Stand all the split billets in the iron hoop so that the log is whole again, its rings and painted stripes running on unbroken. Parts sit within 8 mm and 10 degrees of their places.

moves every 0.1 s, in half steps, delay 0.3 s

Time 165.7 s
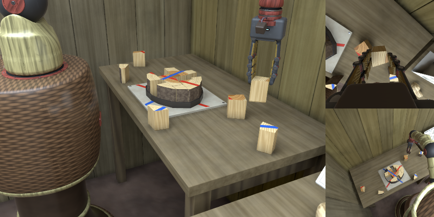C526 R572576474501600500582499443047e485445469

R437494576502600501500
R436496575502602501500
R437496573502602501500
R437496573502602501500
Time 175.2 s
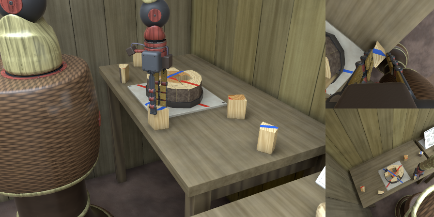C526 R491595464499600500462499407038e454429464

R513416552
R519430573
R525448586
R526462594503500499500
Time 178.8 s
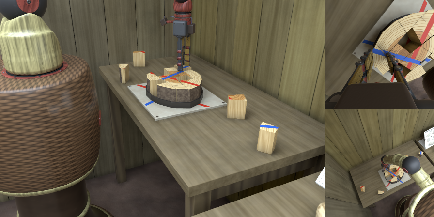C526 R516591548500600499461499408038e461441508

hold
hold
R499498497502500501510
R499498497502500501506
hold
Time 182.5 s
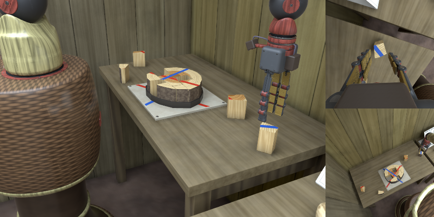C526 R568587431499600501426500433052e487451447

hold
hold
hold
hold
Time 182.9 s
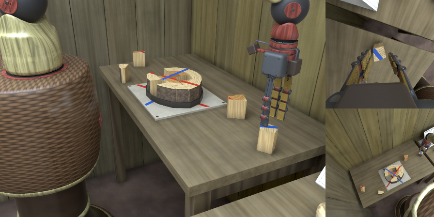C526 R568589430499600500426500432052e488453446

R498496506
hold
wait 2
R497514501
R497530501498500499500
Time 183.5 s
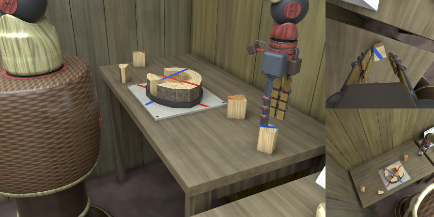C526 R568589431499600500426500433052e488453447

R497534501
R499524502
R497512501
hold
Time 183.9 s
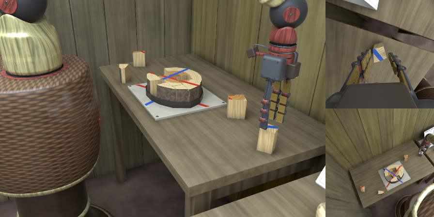C526 R568593431499600500426500433052e489455446

hold
R496496502500500500485
hold
R499496502
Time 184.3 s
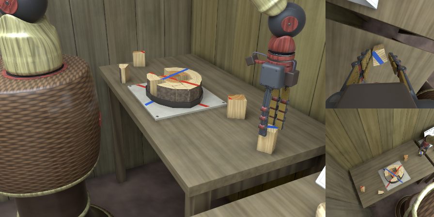C526 R568596431500600500426500432052e491457446

hold
hold
hold
hold
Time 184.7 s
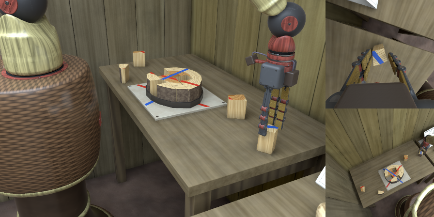C526 R568596431500600500426499432048e491457446

hold
R497492501
R496474502
R494450506
R486424514500498500500
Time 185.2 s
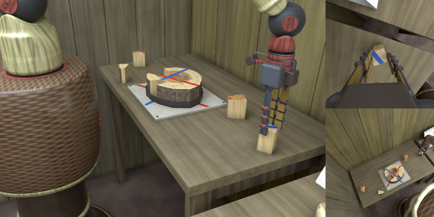C526 R568596431500600500426500432042e491457446

R472412527500494500500
R458414544500486500500
R446430560500480500500
R436448568501474503500
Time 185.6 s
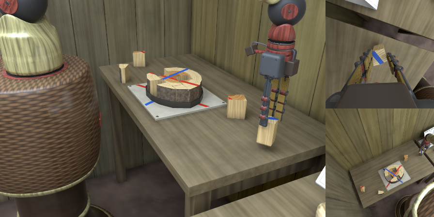C526 R567588432500600500427500432042e487451448

R430462573501470503500
R427476577501466503500
R426484578502466501500
R426490578502466501500
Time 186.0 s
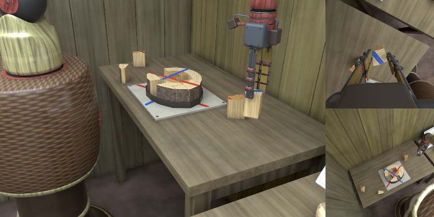C526 R557573443501600499437500423042e475437454

R425494577502466501500
R424496579501466503500
R424498579501466503500
R426498578502466501500
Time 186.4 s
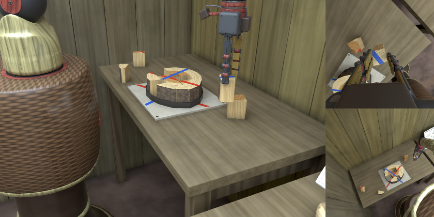C526 R542569460500600499458500409042e463429462

R425498577502466501500
R425498577502466501500
R425496577502468501500
R425498577502468501500
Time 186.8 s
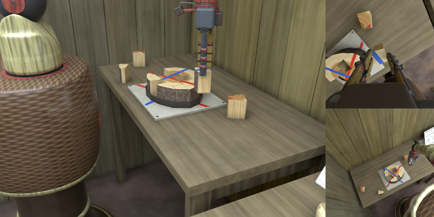C526 R526569477500600499482499402042e454424470

R426498576502468501500
R427498574502474501500
R431498572502480501500
R439502563502488501500
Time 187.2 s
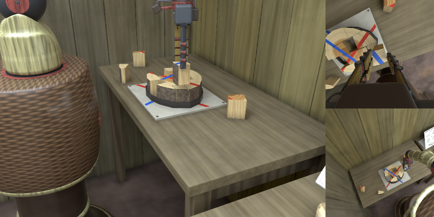C526 R510569495500600499506499400042e444420476

R452506550503494502500
R469516532
R485522516
R495514504
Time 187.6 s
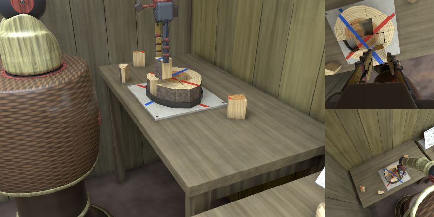C526 R496569510501600498522498402042e437418481

R498502499
hold
hold
hold
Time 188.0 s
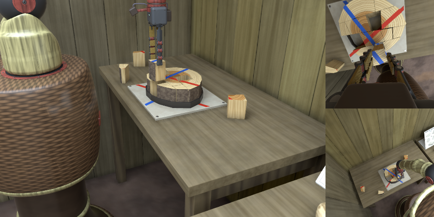C526 R492574515500600500523500403042e438420484

hold
R499496497
R501496496
hold
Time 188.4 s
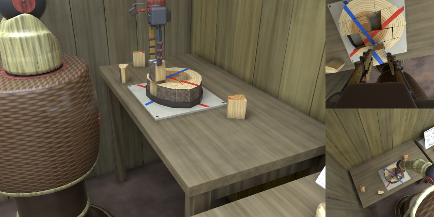C526 R492574515500600500522500403042e438420484

hold
hold
R497502498
R495508497501498498500
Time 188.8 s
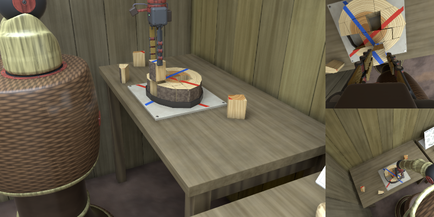C526 R492574515500600500522500403042e438420484

R496510495
R498508496
R498504499
R498500499
hold
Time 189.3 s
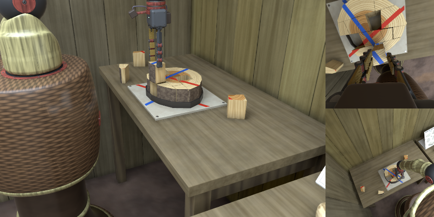C526 R492575514501600500523500403042e438420484

hold
hold
R499512497
R501530498
R503540499498500499500
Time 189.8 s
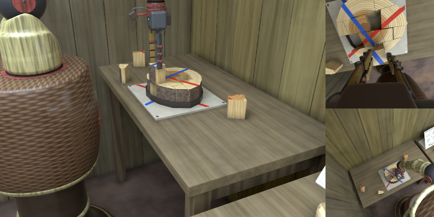C526 R492577514501600500523500403042e439421485

R506538502
R502538501
R499534497
R499522497
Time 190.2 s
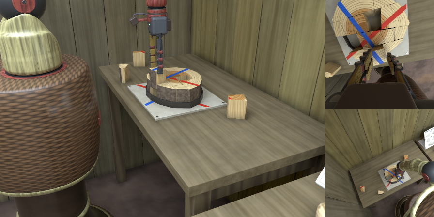C526 R492582515500600500523500403042e443424487

R498510496
R497504498
R497504498
hold
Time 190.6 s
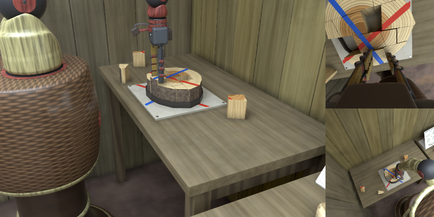C526 R493590515501600499523499403042e449428490

hold
R499498497500500500510
R499498497500500500505
hold
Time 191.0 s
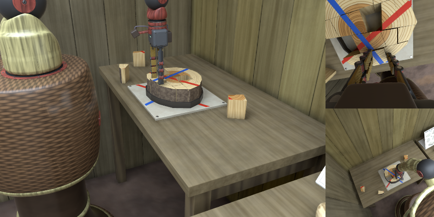C526 R493591515501600500523499403042e450429491

hold
R498494499
R497474501
R492456509500496500500
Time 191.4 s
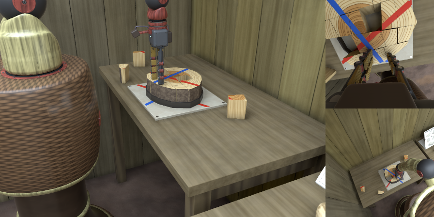C526 R493591515500600500523500403046e450429491

R471458536500482500500
R448476564500466500500
R439490582500444500500
R435498587500428500500
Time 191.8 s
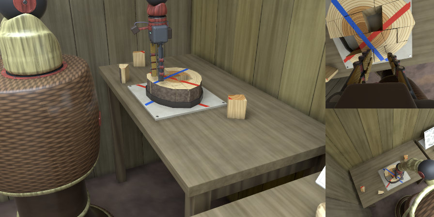C526 R492587516501600500524500403047e446427489

R434500588502420501500
R435500587502418501500
R434500586501418503500
R433500587501418503500
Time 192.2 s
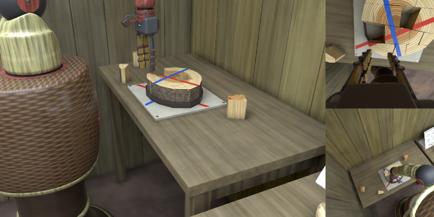C526 R481584532501600499559498419047e439425496

R435500587502422501500
R436500582503428502500
R444502573503448502500
R454506558502470501500
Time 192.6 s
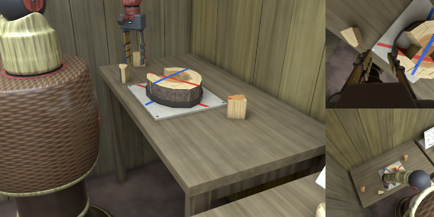C526 R467585551501600499594498467047e433427506

R469514539502486501500
R483520522
R493512507
R497502501502500501500
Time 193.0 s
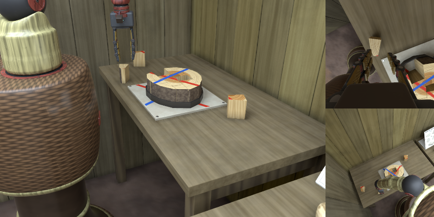C526 R456586567501600499600499505047e428429515

hold
hold
R498508499
R498522499
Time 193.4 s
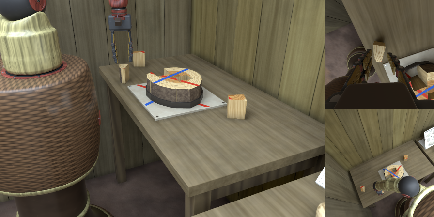C526 R454589570501600500600499508047e428432518

R498530499
R498530499
R499524497
R499514497500498500486
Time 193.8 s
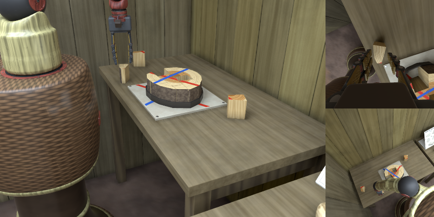C526 R454592570501600500600499508047e429433520

R499504497
hold
hold
hold
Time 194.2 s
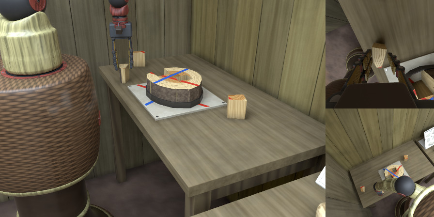C526 R454597571500600500600500508047e430437523

R498498499
hold
hold
R498494499502500501495
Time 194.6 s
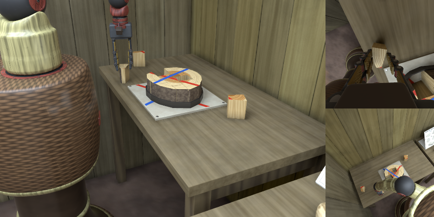C526 R454598570500600500600500508037e431437523

R499476497
R501454496500502500500
R507430493500510500500
R514414486500522500500
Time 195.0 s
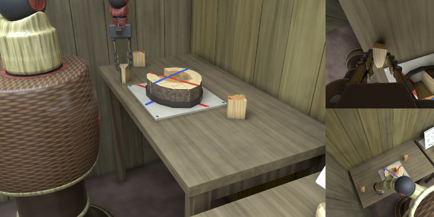C526 R454598571500600500600500508037e431437523

R532410478500540500500
R547418469498556499500
R563440460497566501500
R574460453499568502500
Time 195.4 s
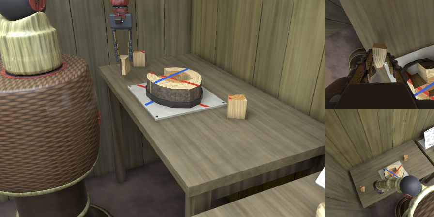C526 R456585569500600501600500500037e428429515

R582478449500568500500
R583488447498568499500
R580494448498564499500
R575498452498556499500
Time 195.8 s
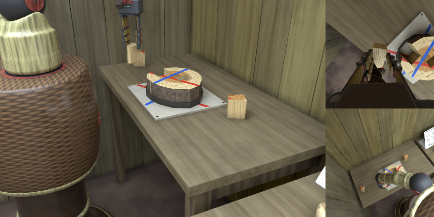C526 R468572561499600500590501457037e430423504

R564502458499538497500
R551508467498522496500
R532516478
R515520488
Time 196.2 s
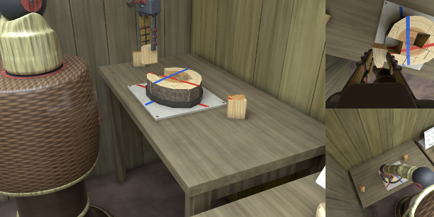C526 R486571551499600500561501421037e437423500

R506512494500500500500
hold
hold
R497496498
